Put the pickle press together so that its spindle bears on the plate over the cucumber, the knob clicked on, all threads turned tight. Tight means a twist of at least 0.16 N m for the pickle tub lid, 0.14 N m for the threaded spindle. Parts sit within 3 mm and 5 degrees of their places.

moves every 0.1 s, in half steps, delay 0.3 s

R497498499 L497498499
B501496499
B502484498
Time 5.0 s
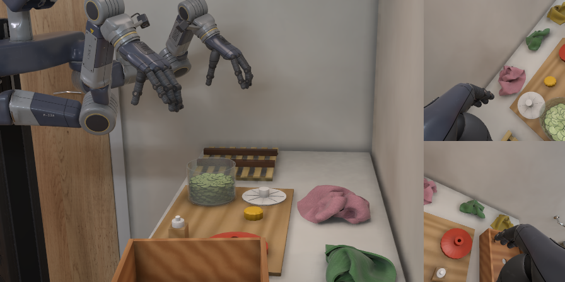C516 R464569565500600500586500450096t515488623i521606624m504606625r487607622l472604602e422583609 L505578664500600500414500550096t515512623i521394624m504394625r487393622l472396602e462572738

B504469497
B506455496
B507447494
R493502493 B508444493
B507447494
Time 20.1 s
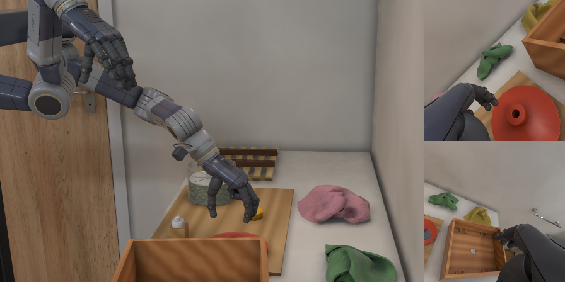C516 R446548525500600500585500447096t515488623i521606624m504606625r487607622l472604602e405562570 L504637562499600500405499530067t515495625i524413626m506412626r490460566l479461559e452589645

hold
hold
hold
hold
hold
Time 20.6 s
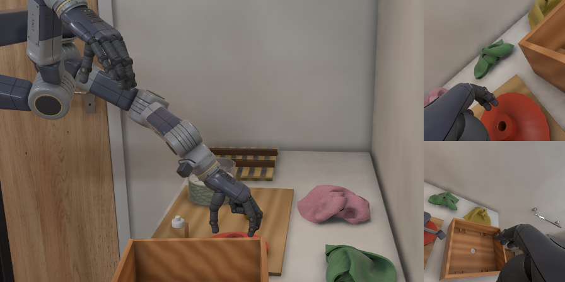C516 R445548525500600500585500447096t515488623i521606624m504606625r487607622l472604602e405562570 L505642555500600500402500521067t515495625i524413626m506412626r490460566l479461559e450588636

L497500502
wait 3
L498508501t500493500i500507500m500508500
L498518501t500490500i500511500m500512500
L498524501t500490500i500511500m500512500
L498522501t500490500i500512500m500513500
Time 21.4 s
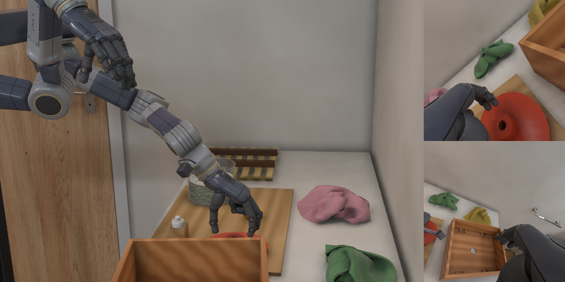C516 R445548525500600500585500447096t515488623i521606624m504606625r487607622l472604602e405562570 L505642556500600500402500521067t515495625i524413626m506412626r490460566l479461559e450589636

L498516501t499490500i500513500m500513500
Lt499490500i500513500m500503500
L497502502t500496499i499503499m500503499
Lt501484496i498507497m500507496r500500498l500500498
Lt502474493i497512496m500513495r500500497
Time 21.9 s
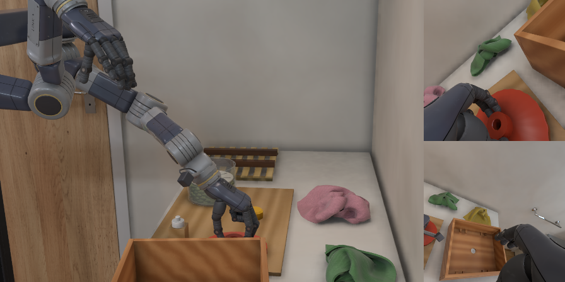C516 R445548525500600500585500447096t515488623i521606624m504606625r487607622l472604602e405562570 L505648556500600500402500521036t515481625i524430626m506430626r490460566l479461559e449590635

Lt502472492i498514496m500514495l501500497
Lt502471491i498516496m500516495r500500497
Lr500500497l501500498
Ll500500498
Lr499500497l500500498
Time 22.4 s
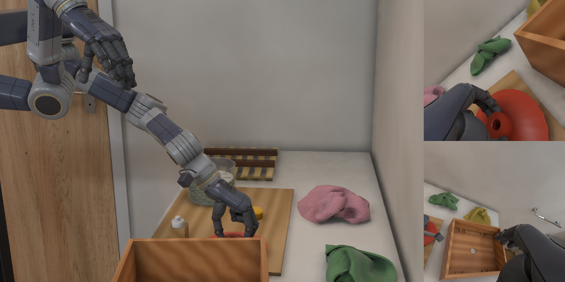C516 R445548525500600500585500447096t515488623i521606624m504606625r487607622l472604602e405562570 L505648556500600500402500521034t516480624i524431625m506430625r491460563l479461557e449591635

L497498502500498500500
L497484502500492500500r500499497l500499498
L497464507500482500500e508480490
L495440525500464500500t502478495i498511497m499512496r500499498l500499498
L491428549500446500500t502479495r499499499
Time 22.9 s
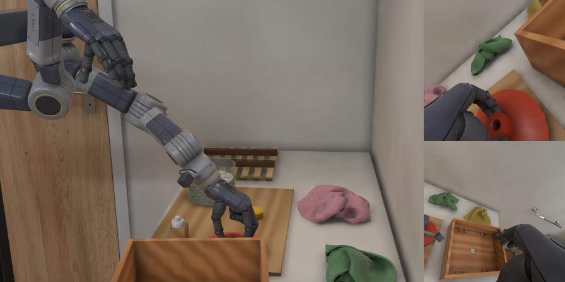C516 R445548525500600500585500447096t515488623i521606624m504606625r487607622l472604602e405562570 L505648556500600500402500519034t515480624i524431626m507431626r490460559l479461554e449591635

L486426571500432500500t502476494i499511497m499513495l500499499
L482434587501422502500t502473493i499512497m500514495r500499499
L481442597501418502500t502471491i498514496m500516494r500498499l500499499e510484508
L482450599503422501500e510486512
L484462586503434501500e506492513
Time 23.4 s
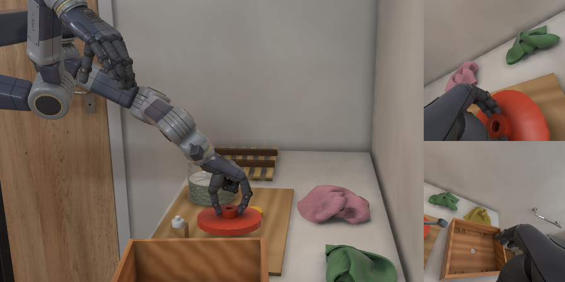C516 R445548525500600500585500447096t515488623i521606624m504606625r487607622l472604602e405562570 L503632568500600499403500474033t516480624i524432626m506431626r490459557l478459551e451586636

L488472570501448502500e505496511
L487478558500456500500e516472521
L488478560500454500500e534420535
L487478572501446502500e538386545
L486478585501438502500e526390545
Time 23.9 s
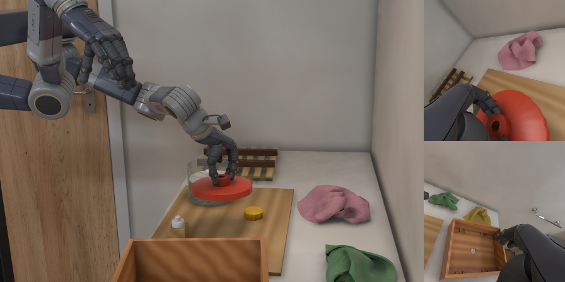C516 R445548525500600500585500447096t515488623i521606624m504606625r487607622l472604602e405562570 L500622590500600499436499423033t516480624i524432626m507431626r490457556l478458551e453585641

L483478596501432502500e516400544
Re501502497 L481480604501424502500e507412552
L480486610498420501500e501432557
L479492608498420501500e495446560
L480504598501424502500e492460550
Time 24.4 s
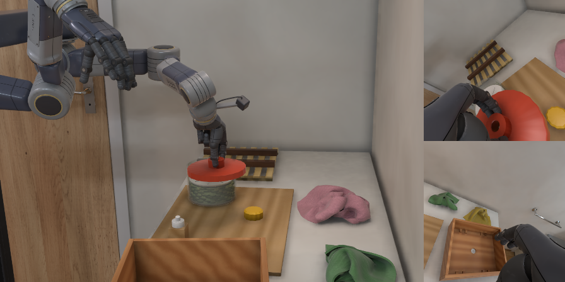C516 R445548525500600500585500447096t515488623i521606624m504606625r487607622l472604602e405562570 L496617612501600500486500401033t516479624i524433626m507431626r490457556l478458551e461560653

L483512582501432502500e492482543
L488518555500450500500e496504531
L491522530498470501500e498484504
L494516513498484501500e497460481
L497504507e499468479
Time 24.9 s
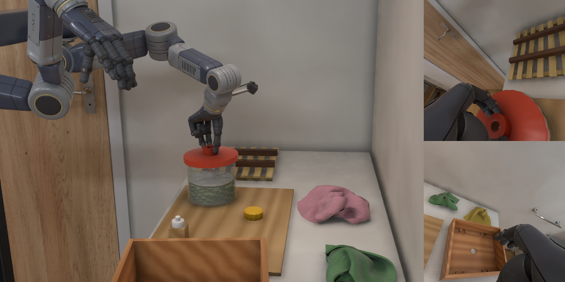C516 R446548526500600500585500447096t515488623i521606624m504606625r487607622l472604602e405562570 L492618638500600500552500415033t516479624i524432626m507431626r490457556l478458551e459547669

Le501492490
hold
L497498499
L498498501
L499498503
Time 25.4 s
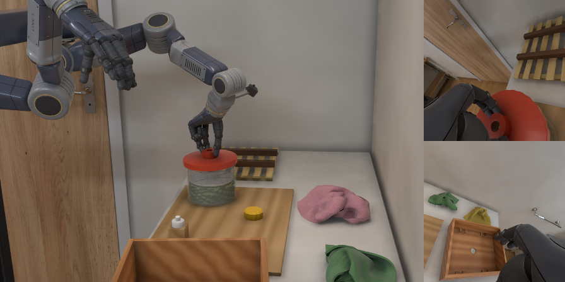C516 R445548525500600500585500447096t515488623i521606624m504606625r487607622l472604602e405562570 L492621641500600499561500420033t516479624i524433626m507431626r490457556l478458551e458541669

L498498504
L498502504
L497506502
L498510501
L497512499
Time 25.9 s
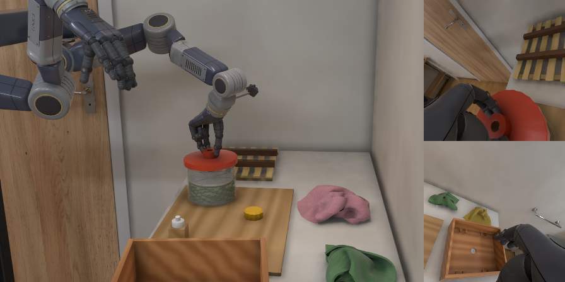C516 R446548525500600500585500447096t515488623i521606624m504606625r487607622l472604602e405562570 L492621642500600499561500420033t516479624i524432626m507431626r490457556l478458551e458541669

L497512499
L497510499
L497506499
L496502500
hold
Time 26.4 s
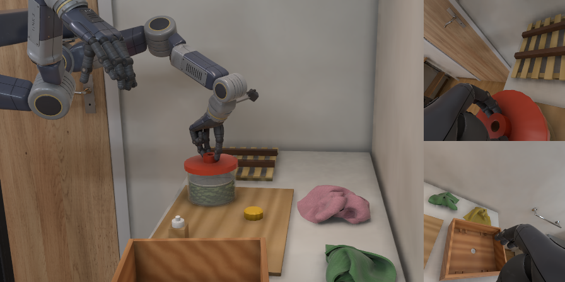C516 R446548525500600500585500447096t515488623i521606624m504606625r487607622l472604602e405562570 L492624642500600499560500420033t516480624i524433626m507431626r490457556l478458551e459543669

hold
L496502500500522500500t502469491i499513496m499516494
L497502499500548500500i499514496
L497502499500578500500t502468490e494470502
L497504499500602500500
L496504500500614500500e486482545
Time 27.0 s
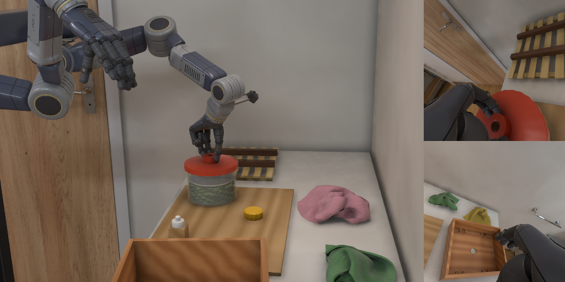C516 R446548525500600500585500447096t515488623i521606624m504606625r487607622l472604602e405562570 L492625642500600500551500414033t516480624i524433625m506431625r490457556l478458551e459543669

L496504500500616500500e484520579
L496504500500616500500e478536595
L496504500500616500500e467530597
L494504502500616500500
L494504502500614500500t499468490i497513496
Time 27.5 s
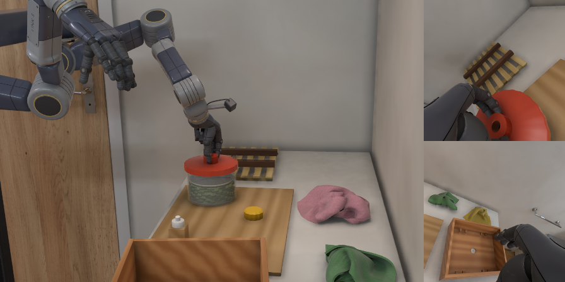C516 R445548525500600500585500447096t515488623i521606624m504606625r487607622l472604602e405563570 L493625641500600500459500409032t517480624i525433625m506432625r490457556l478458551e456539679

L494502502500606500500
L492502503500598500500
L492504503500588500500e447502558
L493504504500576500500e458498541
L493504504500566500500e470494527
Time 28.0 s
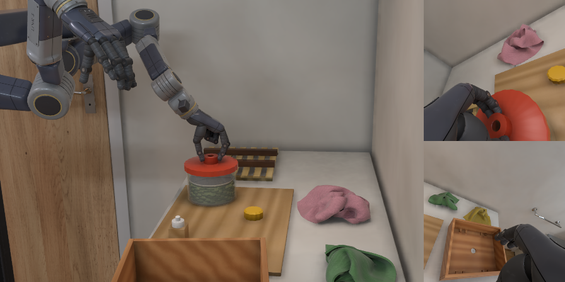C516 R445548525500600500585500447096t515488623i521606624m504606625r487607622l472604602e405562570 L493625641500600500401499488033t518480624i524433625m506432625r490457556l478458551e443540703

L493504504500562500500e477498520
L494504506500556500500e485494510
L495504508500550500500e492498505
L497504507502548499500e495522510
L497504507502548499500
